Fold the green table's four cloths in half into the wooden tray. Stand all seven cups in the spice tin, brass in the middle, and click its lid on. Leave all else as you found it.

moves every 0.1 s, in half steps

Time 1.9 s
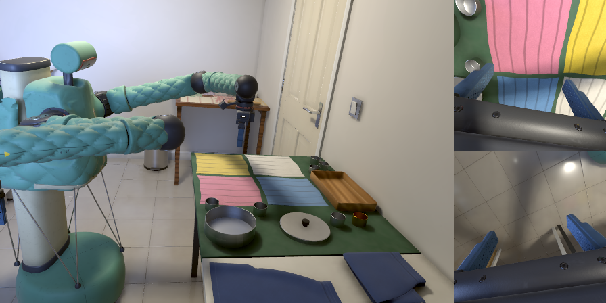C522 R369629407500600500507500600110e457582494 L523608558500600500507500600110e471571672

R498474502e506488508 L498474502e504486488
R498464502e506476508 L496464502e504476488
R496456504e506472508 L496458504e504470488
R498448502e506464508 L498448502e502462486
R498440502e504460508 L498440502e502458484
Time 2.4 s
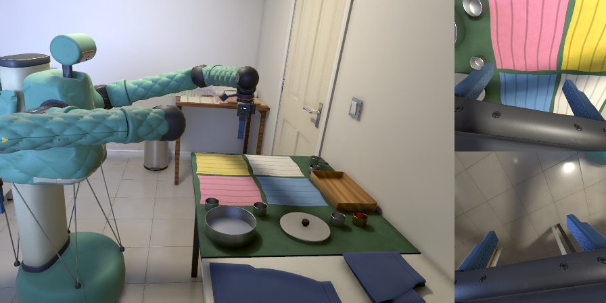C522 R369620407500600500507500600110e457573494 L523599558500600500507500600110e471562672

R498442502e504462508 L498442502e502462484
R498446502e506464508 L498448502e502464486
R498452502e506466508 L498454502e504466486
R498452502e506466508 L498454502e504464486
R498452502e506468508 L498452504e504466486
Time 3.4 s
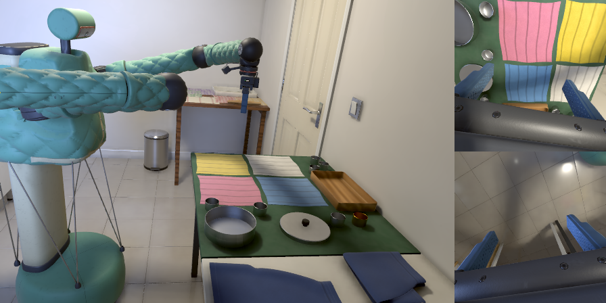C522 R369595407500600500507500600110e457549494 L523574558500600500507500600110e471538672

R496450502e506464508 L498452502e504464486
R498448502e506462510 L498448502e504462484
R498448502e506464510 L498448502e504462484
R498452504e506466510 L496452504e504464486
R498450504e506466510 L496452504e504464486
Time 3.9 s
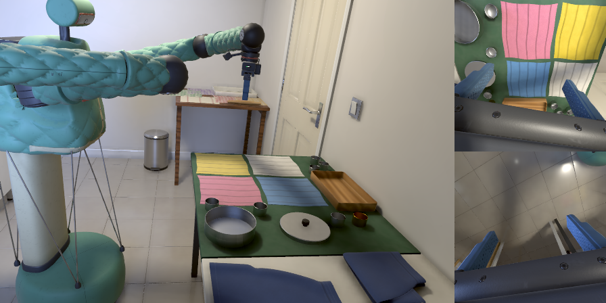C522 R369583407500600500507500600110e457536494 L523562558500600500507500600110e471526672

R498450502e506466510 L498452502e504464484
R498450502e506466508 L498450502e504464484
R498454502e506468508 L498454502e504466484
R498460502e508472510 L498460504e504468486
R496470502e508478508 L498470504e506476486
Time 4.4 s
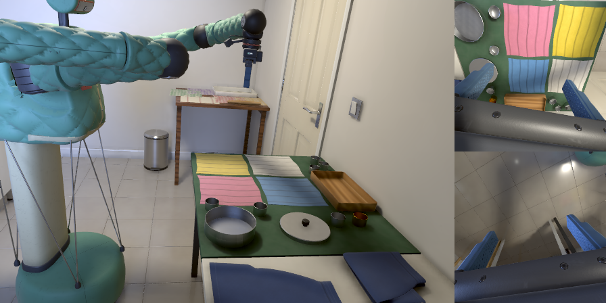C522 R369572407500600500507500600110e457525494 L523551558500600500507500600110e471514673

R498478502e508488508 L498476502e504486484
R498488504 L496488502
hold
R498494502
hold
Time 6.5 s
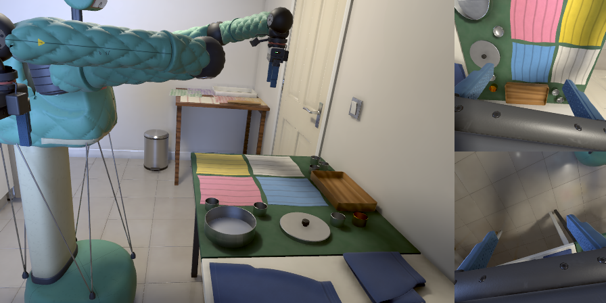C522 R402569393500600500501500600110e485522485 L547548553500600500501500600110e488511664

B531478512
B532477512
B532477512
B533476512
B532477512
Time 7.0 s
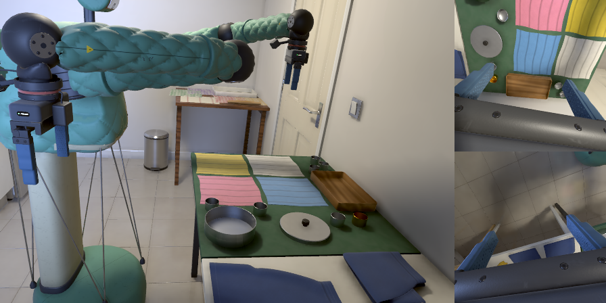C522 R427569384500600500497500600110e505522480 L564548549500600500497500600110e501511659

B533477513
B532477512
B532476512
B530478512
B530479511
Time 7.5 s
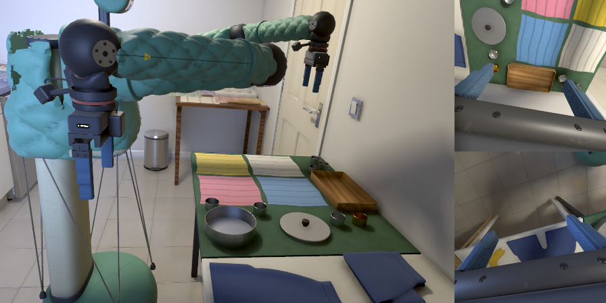C522 R450569377500600500493500600110e526522475 L580548548500600500493500600110e514511654

B529480511
B527480510
B526481510
B524483509
B522485508
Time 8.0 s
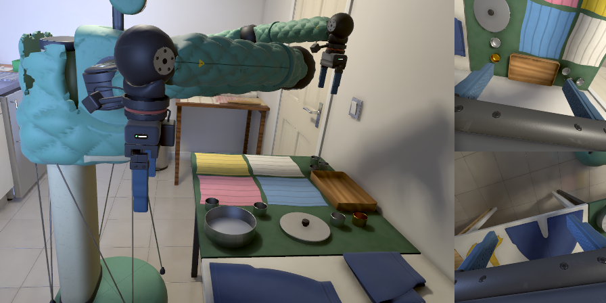C522 R474569371500600500489500599110e544522472 L597548546500600500489500599110e525511650

B519486507
B517487507
B514489506
B512491505
B510493504
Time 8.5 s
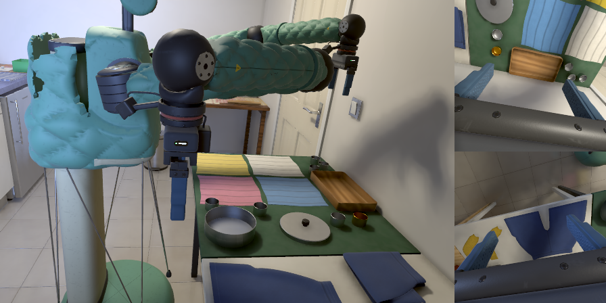C522 R487569367500600500487500599110e555522470 L606548546500600500487500599110e532511648

B507495503
B505497501
hold
hold
hold
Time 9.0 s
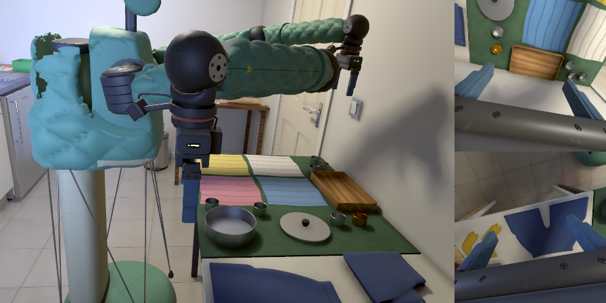C522 R490569367500600500486500599110e558522470 L609548546500600500486500599110e534511648

E499503
E492518
R500498502 E483541
E477558
E478555
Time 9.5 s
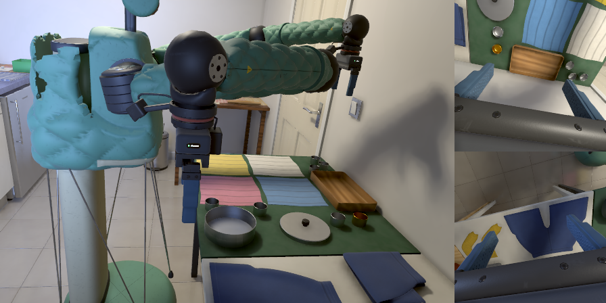C522 R490569367500600500486500599110e558522470 L609548546500600500486500599110e534511647

L495496503
hold
hold
hold
hold
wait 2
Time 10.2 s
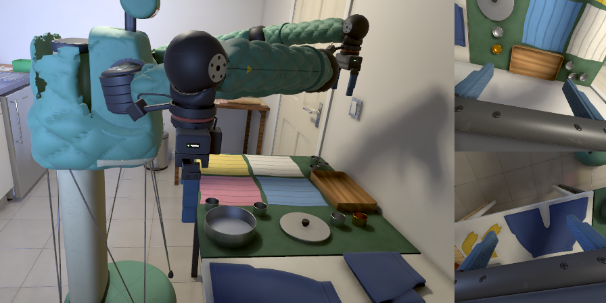C522 R490569367500600500486500599110e558522470 L609548546500600500486500599110e534511648

R449500503503504510500 L493504507500496500497
R400504504505506519500 L490512511500492500495
R378500505507508523500 L490518513498488500500
R380490509507510525500 L488516511498488500496
R380478518506510527500 L488520514498488502500
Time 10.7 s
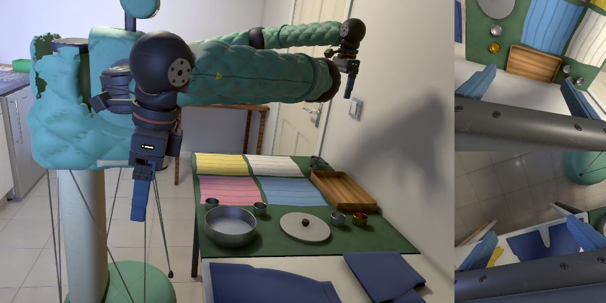C522 R472570367487599504491495599110e556528458 L607551547500600500480500598103e534513651

R384468524507510525500 L490522517500486502497
R389454529505512525500 L489524519500484502500
R396446534505512525500 L485524518498486500500
R401436541505512525500 L485528518498484500500
R409430546503514525500 L487528520498482502495
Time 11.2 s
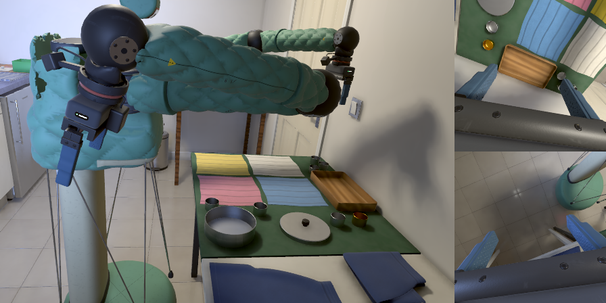C522 R441559375465593512504489599110e553533445 L605559552499600498466501594100e533516657

R422422552503514525500 L485528518498482502500
R431418557503514523500 L485530520498482502497
R443412563503514523500e501520496 L485532520498482502500
R454410566501514522500 L485532522498480502500
R468408572499516520500 L483532522498480500500
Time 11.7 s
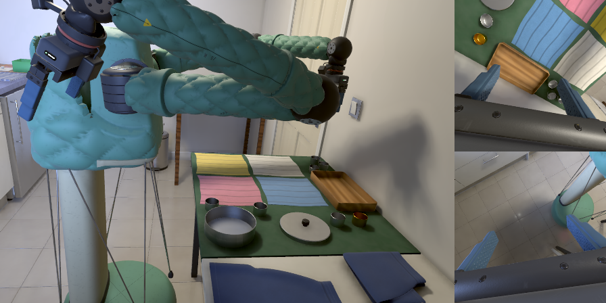C522 R425538390449584519519489598110e551535439 L601568556498600496451502587092e531521663

R479410576499516520500 L485534522500480500496
R491412580499516520500 L483536522500480502500e498516512
R502414583499516518500 L485536522498478502497
R514422585500516516500 L485534522498478502500
R522424590499516518500 L483536522498478502500
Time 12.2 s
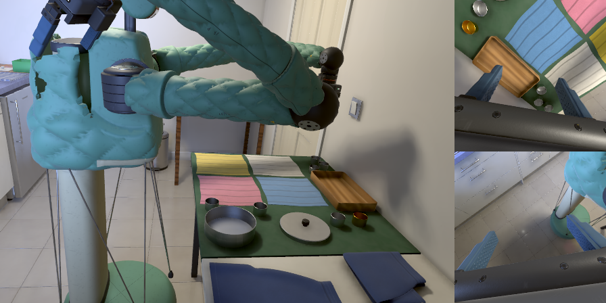C522 R425517410440576525533495594110e552539440 L598577562498600495435502576085e529524670

R532430591498516518500 L483538524498478502500
R540440590498516514500e517552539 L482536526498478500495
R548446592496518514500e518556545 L483538524498478502500e499516510
R554454590496518514500 L483536524498478502500e496528518
R560462589496518512500 L483538522498478502500e496532518
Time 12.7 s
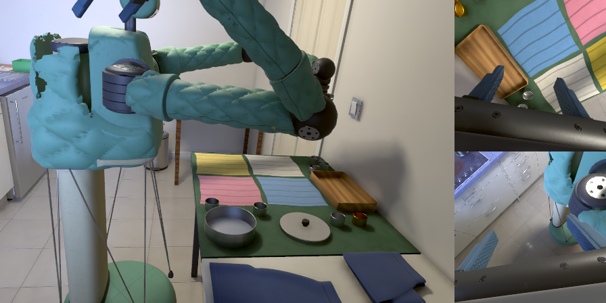C522 R436502433434568532546504588110e555549447 L594588567498600493421503562080e526528677

R566470588497518510500 L483538522498478502495e496530518
R569480586497518510500 L483536524498478500500
R573488585497518510500 L483534522498478500500
R579494586495518509500 L483536524498478502500
R581502582493518507500 L483538524498478502495
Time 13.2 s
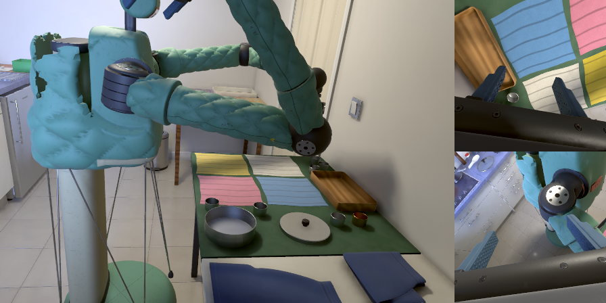C522 R455498455433564539559512580110e557564456 L591598573498600491411503545075e523533684

R582512578493518505500e501586551 L483538522498478502500
R584518574494520503495 L483536522498478502500
R585526571494518503500 L485534522498480502500
R582532566494518501490 L485532522500480500495
R567530554494516501500 L488526516500484500500
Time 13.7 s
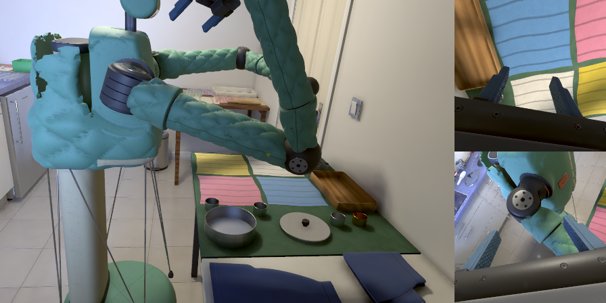C522 R477503473437564545569519570100e556582464 L587608578499599489404502527065e519538690

R553526540496512499500e486566516 L488520512498488500500
R544522530496510499500e468568443 L490516511498490500500
R544524530496510499495e443570371 L490514511500490500500
R548532529494512499500e424564334 L491516509500488502500
R553536528494512497500e422548348 L491518509500488502497
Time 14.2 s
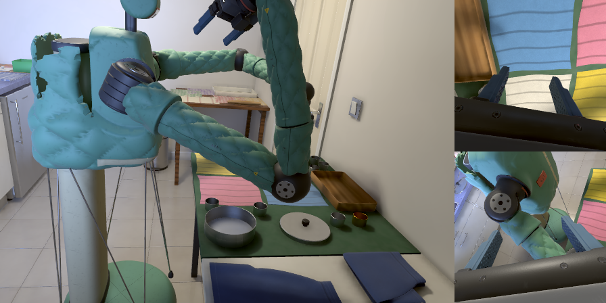C522 R491511482441565547575523562095e546595444 L585614581500599488401502516065e517541693

R556538532494512497495e425534370 L490520513498488500500
R567548540494514497500e422526382 L489524519498486500500
R577560543490516497495e424520394 L487526520498484502495
R584570538489518494500e430514409 L487528518498484502500
R580572532489518492495e443510431 L488526516500484500500
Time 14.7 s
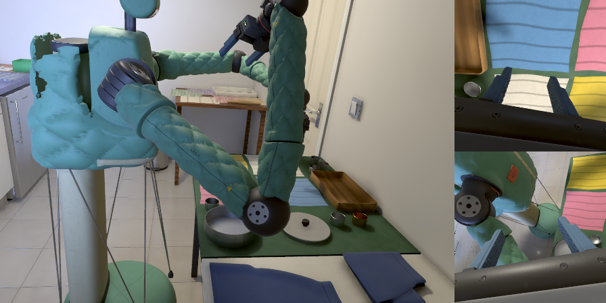C522 R509525491448570549582526551085e528599413 L583621585501599487400501504058e514544697

R581576530489518492500e446504438 L488526516500484500500
R579578525487516490495e445486432 L488522514498486500495
R578580521487514490500e442466423 L490520515498488502500
R576582517488514488495e442450421 L490520515500488502500
R577584511486516486500e447440430 L492518513500488500500
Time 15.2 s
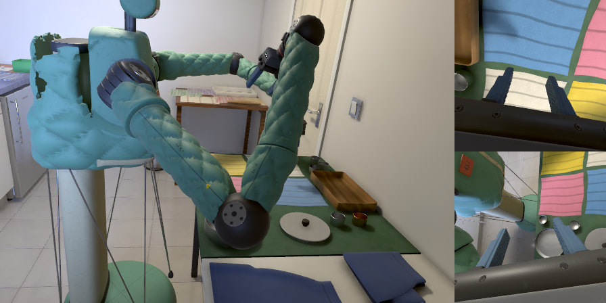C522 R530546497459579546590525537070e513592394 L581627588501599487400500491053e512548700

R576586505484514486495e456436441 L492514511498490500500
R573586500484512486500e464436453 L495506507
R573588496482512483495e475444464 L495502505500498500497
R574584488482512483500e488478484 L498498502
R573586482480512481495e498508500
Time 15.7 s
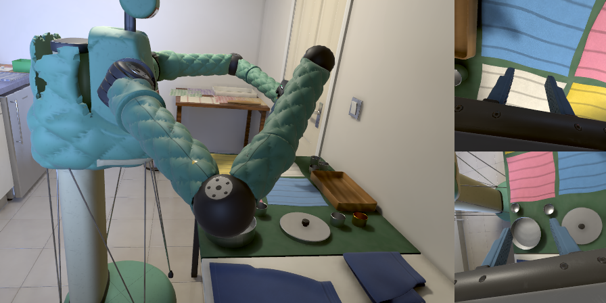C522 R550569496474589537595518524060e503578382 L580630590502599486401500486050e511549702

R574586478480510481500e503518506
R573586472479508479495
R571578466477506479500
R569576465477506479500
R561570484480504481500
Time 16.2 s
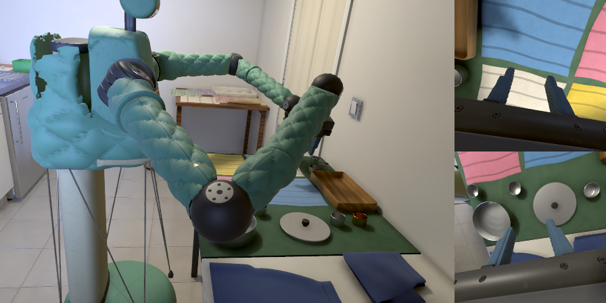C522 R567589488490597522599507516050e502581382 L580630590502599486401500486050e511549701

R551566513484502486500
R537560554
R527556583
R521554598
R519552596
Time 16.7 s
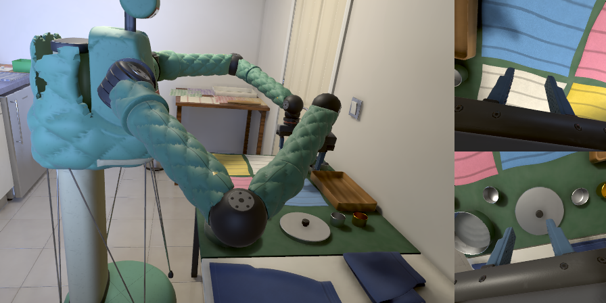C522 R579608501497599514599501514050e513591393 L580630590502599486401500486050e511549701

R519552596500500498500
R519552596
R519554596
R521554598
R521554596
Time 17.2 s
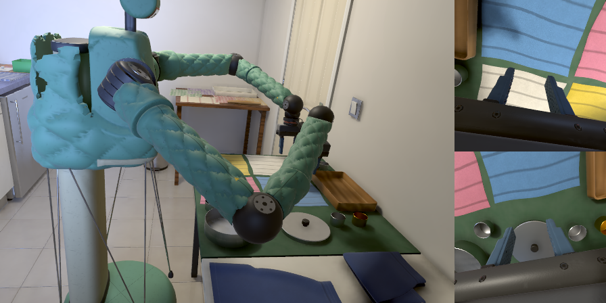C522 R584623525497599514599501514050e525602412 L580630590502599486401500486050e511548701

R516548587
R509528554
R501508520
hold
hold
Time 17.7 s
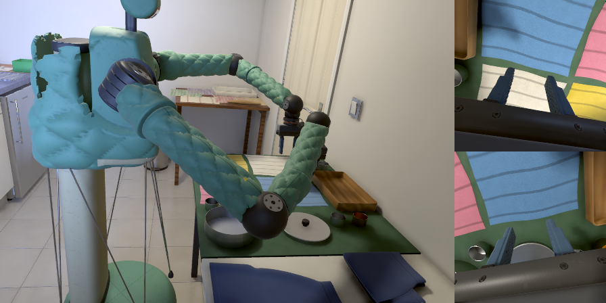C522 R587630537498599514599500514050e530606422 L580630590502599486401500486050e511548701

hold
hold
R500496500
R498494500
L496496499
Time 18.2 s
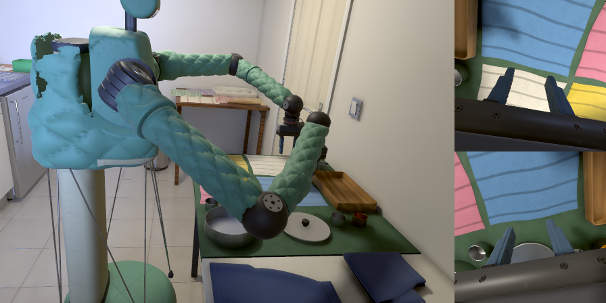C522 R587630537498599514599500514050e530606422 L580630590502599486401500486050e511548701

hold
hold
hold
R498496502e508490503
Re515466496
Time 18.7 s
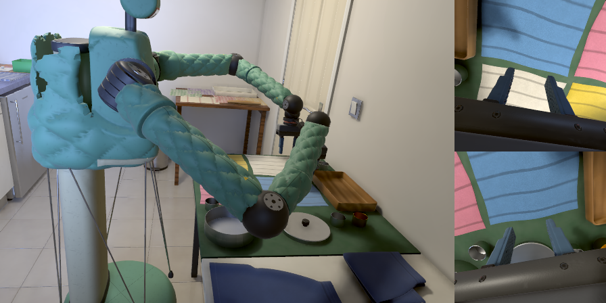C522 R587629537498599514599500514050e530605421 L580630590502599486401500486050e511548701

Re518446488
Re518442488 L498496502
Re518442490
Re517444492
Re517442494
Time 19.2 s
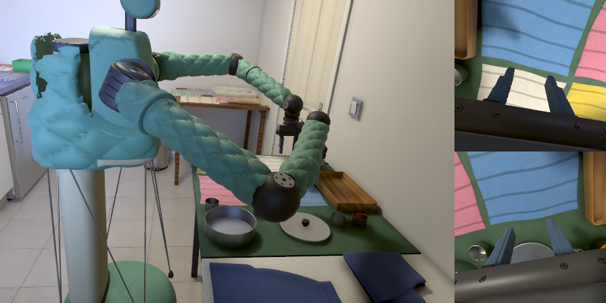C522 R587629537498599514599500514050e534590416 L580629590502599486401500486050e511548701

Re516444498
Re514446498
Re516444502
Re516444504
Re514446504
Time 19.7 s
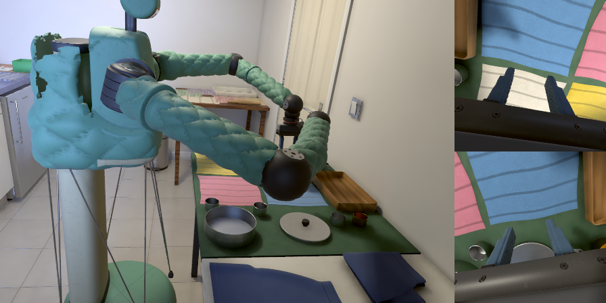C522 R587629537498599514599500514050e537574414 L580629590502599486401500486050e511548701

Re513446506
Re515444510
Re514446512
Re514446514
Re514446516
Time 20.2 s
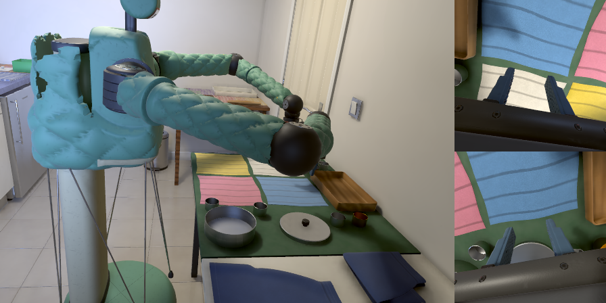C522 R587629537498599514599500514050e539558414 L580629590502599486401500486050e511548701

Re514446516
Re510464516
hold
hold
R498512500 L498512500
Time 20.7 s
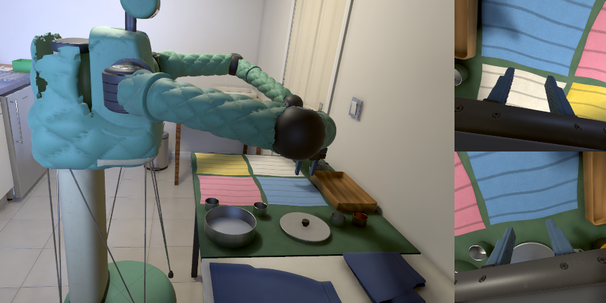C522 R587629537498599514599500514050e539550415 L580629590502599486401500486050e511548701

R498528500 L498526500
R498542500 L498542500e514522488
R498546500 L500546500
R496550499 L500550500
R496556497e510530518 L498556500
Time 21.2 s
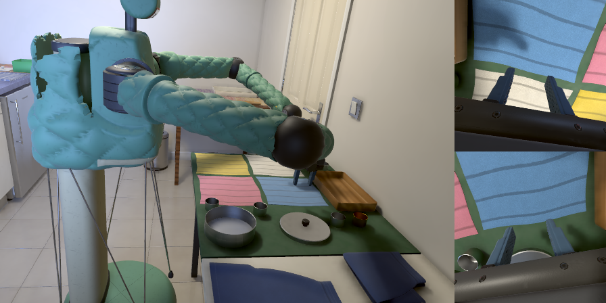C522 R587642537498599514599500514050e540555416 L580642590502599486401500486050e512553700

R496554497e510528518 L498556500
R496556499e510528518 L498556500
R496556499 L498554500
R498548500 L500550500
R498540500 L500542500
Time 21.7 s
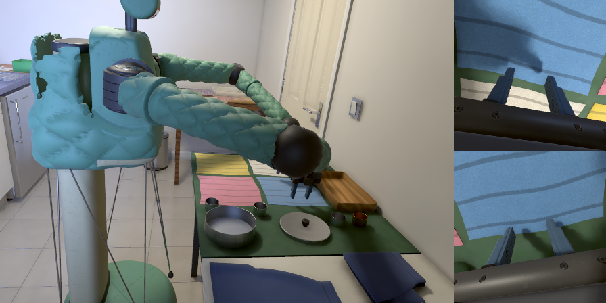C522 R587656536498599514599500514050e541561417 L580656590502599486401500486050e513561698

R498534500 L496536499
R498518500 L498518502
hold
hold
hold
L498498500
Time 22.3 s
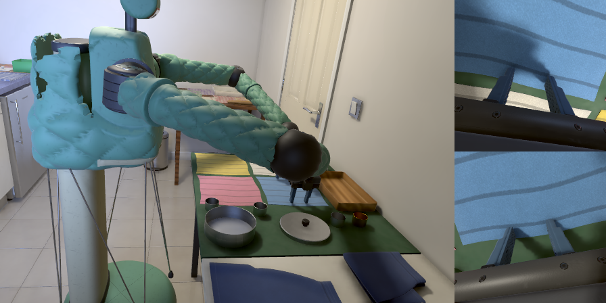C522 R587660536498599514599500514050e541564418 L580660590502599486401500486050e513564698

L498498500
R498500502 L498500500
R498506502 L498504500
R498506500 L498506500
R498502500
hold
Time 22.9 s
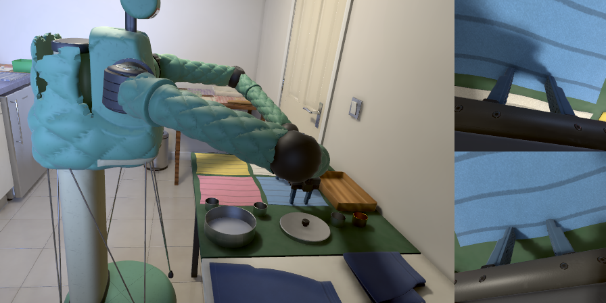C522 R587661536498599514599500514050e541564418 L580661589502599486401500486050e514564697

hold
hold
R498500502 L498500502
R498502502 L498502502
L498502500
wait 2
R498504500 L498504502
L498506502
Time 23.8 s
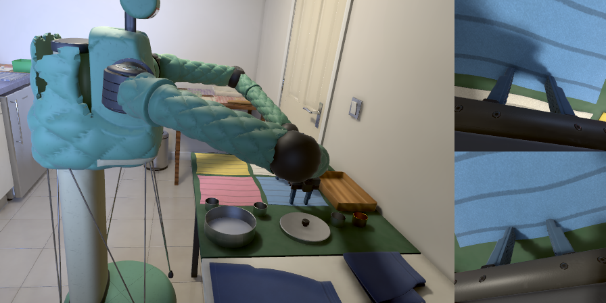C522 R587661536498599514599500514050e541565418 L580661589502599486401500486050e514565697

R498506502
hold
hold
R498504500 L498504500
R498502500500500500493 L498502500500500500493
hold
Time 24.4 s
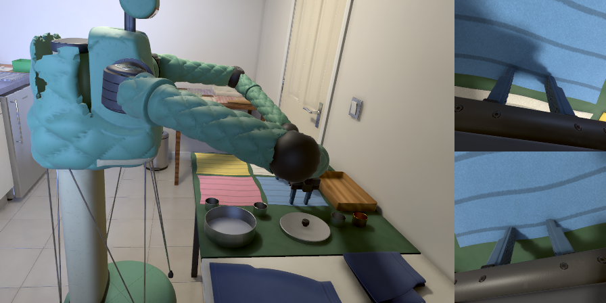C522 R587661536498599514599500514050e541565419 L580661589502599486401500486045e514565697

hold
hold
R496500501500500500495 L496502501500500500496
hold
hold
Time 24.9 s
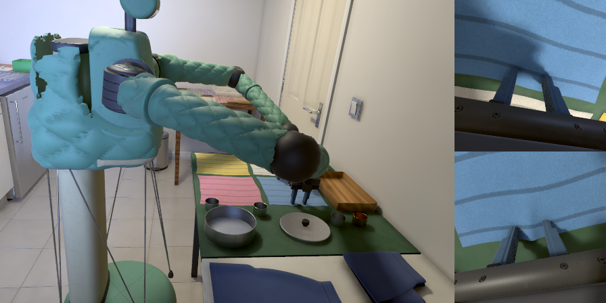C522 R587661536498599514599500514040e541565418 L580661589502599486401500486040e514565697

R498500500500500500494 L496502501500500500493
hold
R498500500500500500495 L498502500500500500495
hold
R498500500500500500494 L498502500500500500493
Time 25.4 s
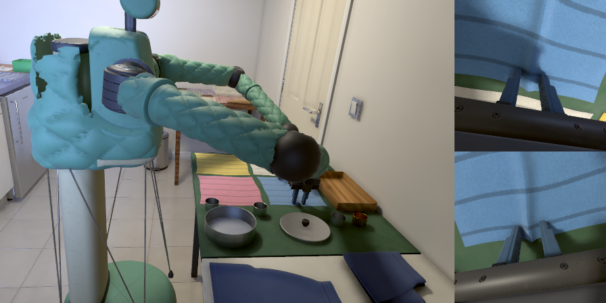C522 R587661536498599514599500514030e541565418 L580661589502599487401500486030e514565697

hold
R498500502500500500494 L496502501498500500495
hold
L496502501500500500500
hold
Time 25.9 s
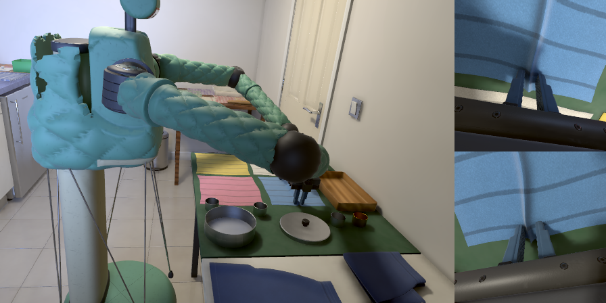C522 R587661536498599514599500514019e541565418 L580661589502599486401500486019e514565697

R496500499500500500493 L498502500500500500493
hold
hold
hold
R498500500500500500494 L498502502500500500494
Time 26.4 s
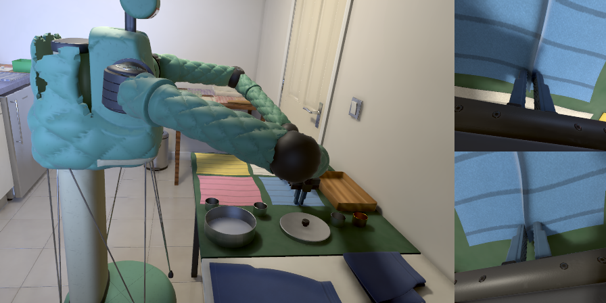C522 R587661536498599514599500514004e541565418 L580661589502599486401500486005e514565697

R498500500500500500494 L498502502500500500494
hold
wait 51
R498490500 L496492501e507498491
R498478500 L496478501
R498460502500502500495 L498460500500500500495
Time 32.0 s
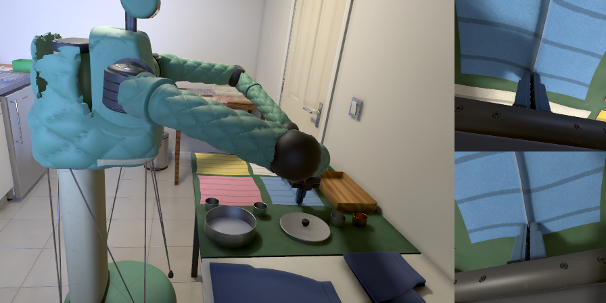C522 R587659536498599514599500514003e541564418 L580659590502599486401500486003e514563697

R496446501 L498446500
R498432502 L496432499
R498424500e504470503 L496424501
R500418502e504466503 L500420502
R502418502500498498500e503466505 L504420503500500498500e505484495
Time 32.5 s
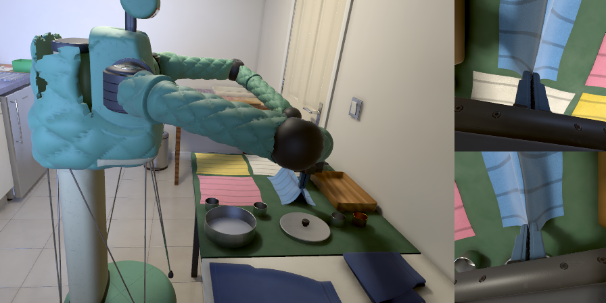C522 R587641536498599514599500513003e540556415 L580641589502599486401500486003e512555700

R512422502501500494500 L510422501501500494500e504466499
R520428503501500490500e505484507 L518428503501500490500e505462495
R530430504500500488500e503478505 L530428502502500486500e507462491
R534442503500500486500e507478509 L536442503502500486500e505480493
R548448505503500482500 L546448504503500482500e510482487
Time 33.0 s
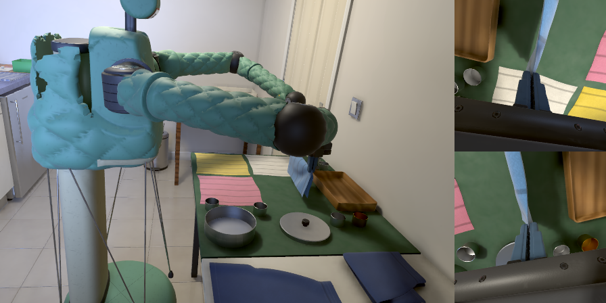C522 R594624537508599515599490514003e539547414 L588624590512598487401510486003e512545700

R556460506503500482500 L553460508503500482500e512490486
R560470504502500482500 L560470506502500482500e517496480
R566476505503500482500 L564478505503500482500e517498480
R568482505503500482500 L568482505503500482500
R568486505502500484500 L566486505502500484500
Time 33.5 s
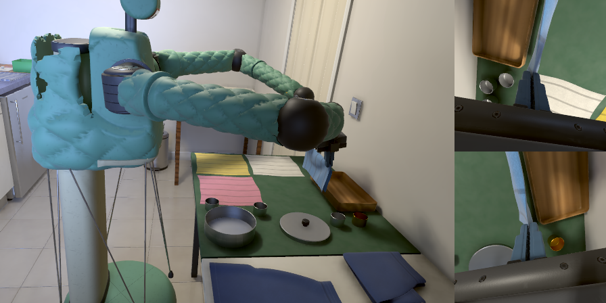C522 R611618538523596517596475513003e540545417 L605618591527596490404525487003e514542697

R568488507502500484500 L568490507502500484500
R570494508502500484500 L568494507502500484500
R572496508502500484500 L570496508502500484500
R572498508502500484500e521510537 L570498506502500484500e527512467
R570500508502500486500 L570500508502500486500e527514465
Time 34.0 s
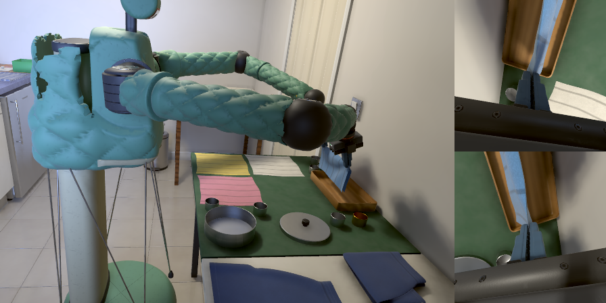C522 R630618540535592519592463513003e544546422 L623618593539592491408537487003e518543692

R570500506502500486500 L570500508502500486500e527514463
R570504508502500486500 L570502508502500486500
R568504507502500486500 L568504507502500486500
R561506509502500486500 L562504507502500486500
R551506507502500488500 L551506507502500488500
